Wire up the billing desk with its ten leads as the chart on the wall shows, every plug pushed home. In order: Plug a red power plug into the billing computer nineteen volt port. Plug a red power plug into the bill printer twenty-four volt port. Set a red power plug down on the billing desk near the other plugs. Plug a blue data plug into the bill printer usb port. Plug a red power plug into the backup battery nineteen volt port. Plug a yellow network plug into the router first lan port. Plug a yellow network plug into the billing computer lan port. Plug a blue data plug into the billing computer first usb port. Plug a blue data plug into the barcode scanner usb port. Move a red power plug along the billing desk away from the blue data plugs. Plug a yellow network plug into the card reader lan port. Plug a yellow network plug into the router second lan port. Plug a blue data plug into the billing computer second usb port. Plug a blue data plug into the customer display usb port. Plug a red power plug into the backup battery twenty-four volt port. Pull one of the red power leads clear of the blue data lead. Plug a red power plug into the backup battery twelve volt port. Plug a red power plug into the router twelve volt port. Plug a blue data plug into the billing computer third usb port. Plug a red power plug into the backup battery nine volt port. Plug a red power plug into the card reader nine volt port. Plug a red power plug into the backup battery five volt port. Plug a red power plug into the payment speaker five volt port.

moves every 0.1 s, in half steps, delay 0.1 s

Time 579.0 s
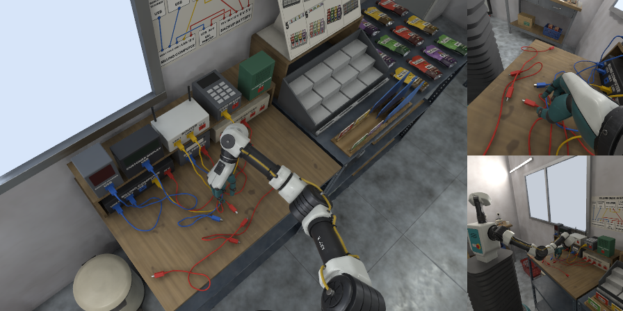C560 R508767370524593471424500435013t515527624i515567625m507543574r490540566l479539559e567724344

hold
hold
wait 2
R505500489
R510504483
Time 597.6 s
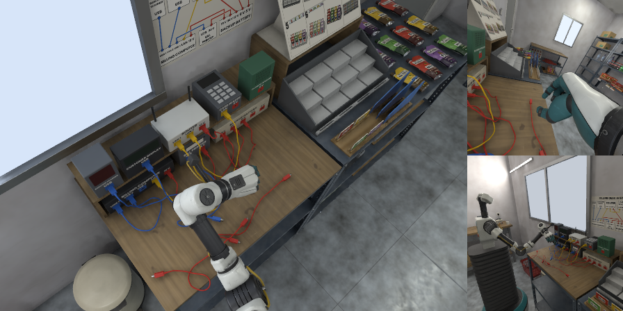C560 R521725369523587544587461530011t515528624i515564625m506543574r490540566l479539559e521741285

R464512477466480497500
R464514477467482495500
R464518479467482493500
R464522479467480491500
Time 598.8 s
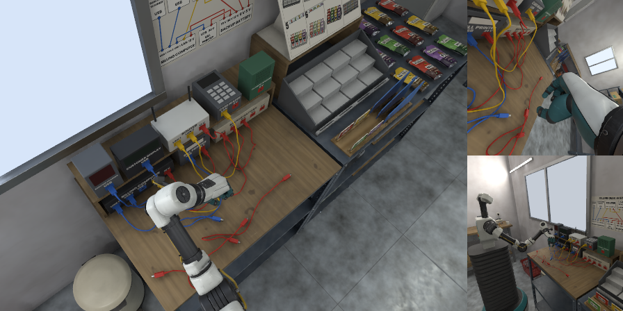C560 R502740357537593492557485581012t515528624i516565625m506543574r490540566l479539560e503740281

R485532491476476480500
R485532491478476480500
R487534493480476478500
R489536493482476478500
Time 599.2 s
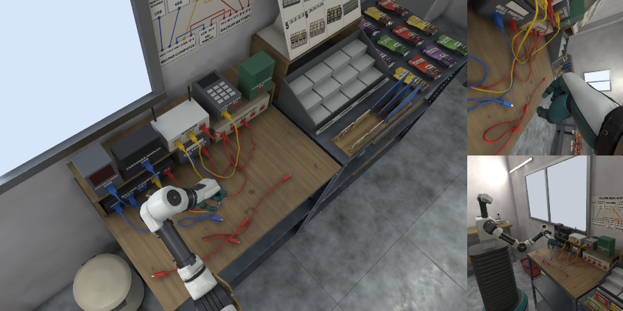C560 R500746355552584484541492591012t515528624i516565625m506543574r490540566l479539560e500741279

R491544493484478479500
R493548493486482481500
R495556494491486487500
R498554496
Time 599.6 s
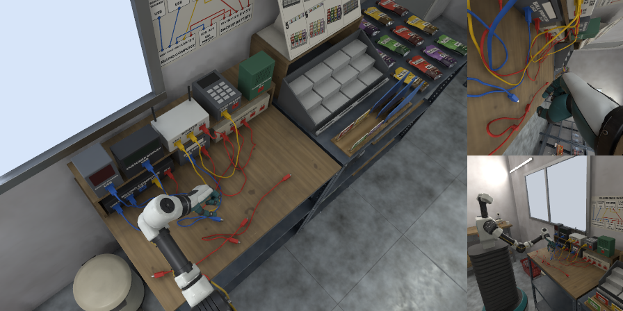C560 R498757354567572483525499597012t515528624i516565625m506543574r490540566l479539560e499744273

R500542496500498498500
R500526498
R500516498500500500500
R500510498
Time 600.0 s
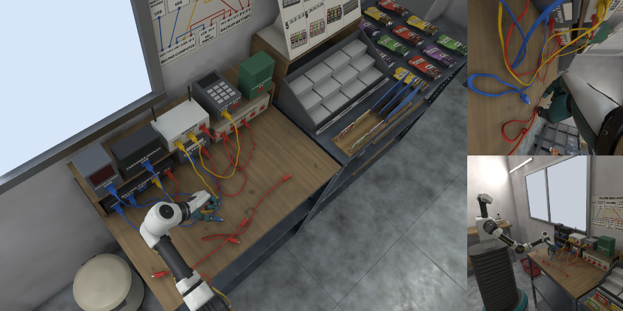C560 R498765354569571484523500597012t515528624i516565625m506543574r490540566l479539560e500746272

hold
hold
hold
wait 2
R500500502492500503500t500503500i500498500l500500499
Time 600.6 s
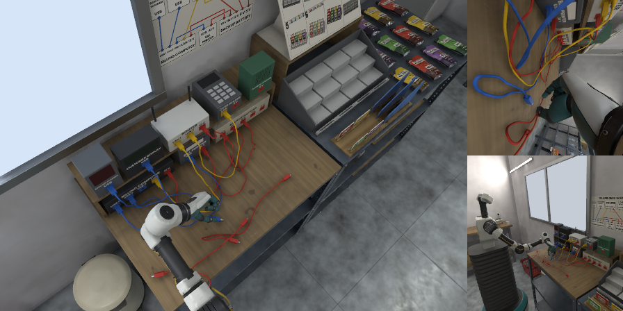C560 R498766354569571484523500597012t515528624i516565625m506543574r490540566l479539560e500746272

R501502506482500504500t501514496i502487496m500500498r500500498l500500498
R501504510475500507500t500505499i500496499m500501500r500500499l500500499
R501504510469500507500t501515495i502486495m500500498r500501498l501500498
R501506508465500510500t499498501i499502501m500500501r500500501l500500501
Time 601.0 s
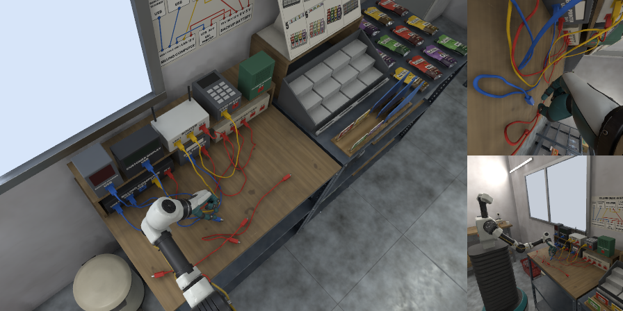C560 R498768356567570474522514596000t516536622i516558623m506544573r490540565l478539559e499741277

R501506508465500510500t501508498i501492498m500500498r500500498l500500499
R501506506467500509500t500495502i499505502m500500501r500500501l500500501
R500506502471500507500t500492503i499507503m500500501
R500508500478500506500t499491503m500500502
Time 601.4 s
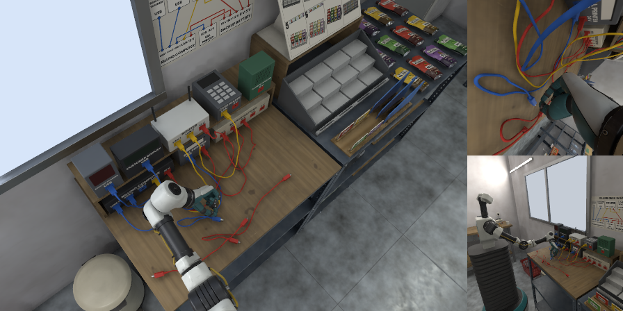C560 R498770357563565457521538590000t516539622i517555623m506544573r490540565l478539559e496732285

R500510500484498506500
R500510500
R500510498
R500508496500500500500
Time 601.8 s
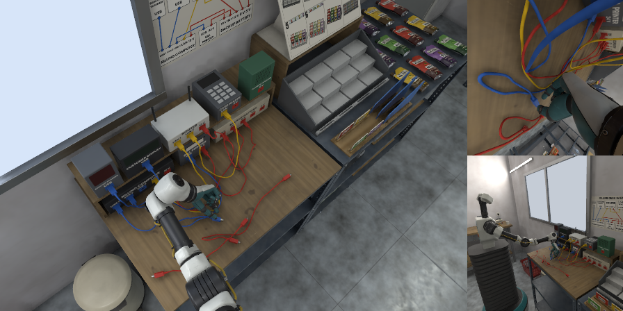C560 R498772357562562452519548586006t515531624i516562626m506544574r490540566l479539559e496729287

R500508496
R499504492502500500500
R497500488504500500500
R496496484508500497500i499501500
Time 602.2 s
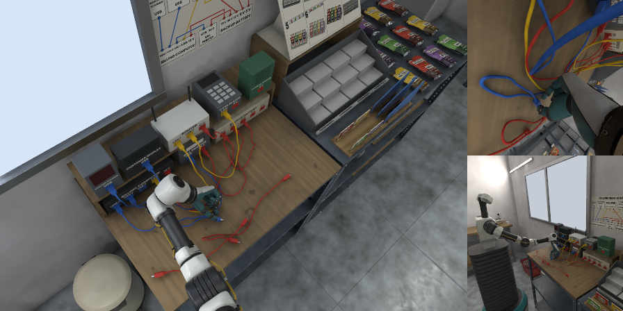C560 R498774357561562452519547586007t515531624i516562626m506544574r490540566l479539559e496731286

R496496484512500497500
R498498484516500496500
R498498484518500496500
R496498484522500494500
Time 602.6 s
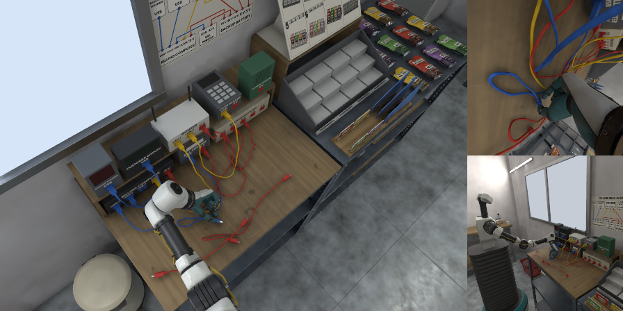C560 R497774354563565458520539590007t515531625i515562626m506544574r490540566l479539559e497737281

R496500484525500493500
R497500486529500493500
R499500486531500493500
R499500486531500491500
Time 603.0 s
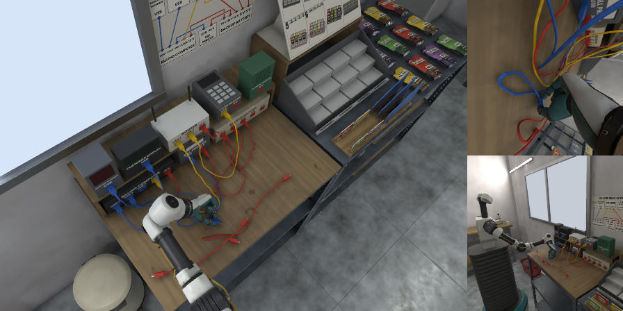C560 R497775352565569468521524595008t515531625i515562626m506544574r490540566l479539559e499743276

R499500488529500491500
R497500492522500494500
R497500494514500497500
R500498496508500499500
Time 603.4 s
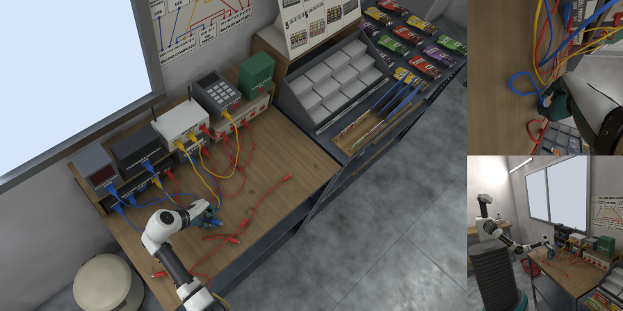C560 R497776351569571482522503598008t515531625i515563626m506544574r490540566l479539559e500748269

hold
hold
hold
hold
Rt500506500i501494500
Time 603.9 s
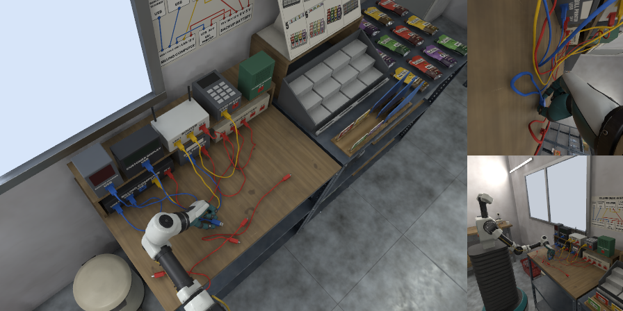C560 R497776351569571485522500598008t515531625i515563626m506544574r490540566l479539559e500749267

hold
Rt500501500i500497500
Rt501511497i502489496m500500499r500500499
Rt503521492i504479491m500500497r500500497l500500498
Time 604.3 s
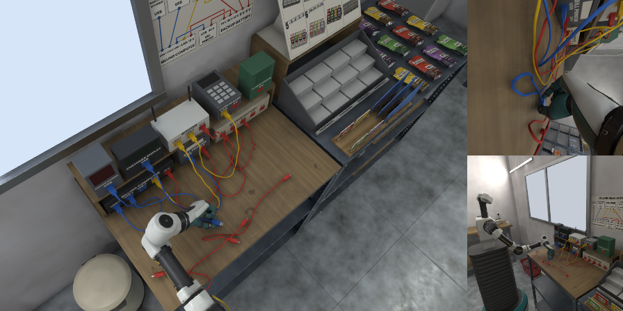C560 R497776351569571485522500598006t515532625i515561627m506544574r490540566l479539559e500749267

Rt504529488i505473487l501500497
Ri504475488m500500497r500500497
Ri504473487m500500497r500500497l501501497
Ri504473488m500500497
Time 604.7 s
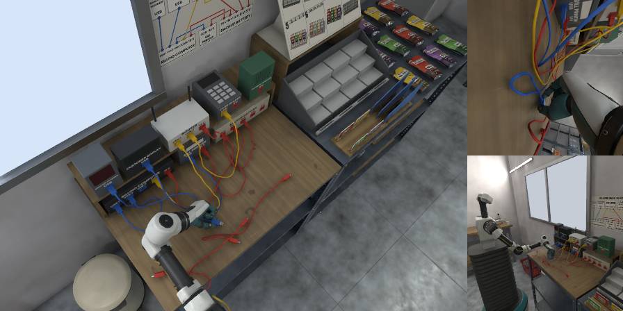C560 R497776351569571485522500598003t515534624i517559626m506544571r490540562l479539556e500749268

Rm500500497r500500497l500500498
Rm500500497r500500497l500500498
R500492496
R500478496m500500497r500501498l500501498
